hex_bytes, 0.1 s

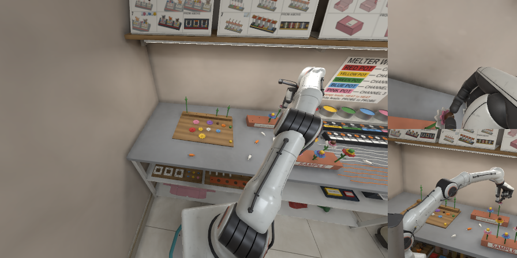R 623 518 746, 2 100 1, 52 -2 85, 3, tips 25 47 156, 26 80 157, 9 64 89, -15 61 79, -32 60 72. Base. Camera 689, 0 71 71, 100 0 0

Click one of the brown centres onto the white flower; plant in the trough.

80781083C8217F2800FFF800800800800800800800800800800800800800800800800800800
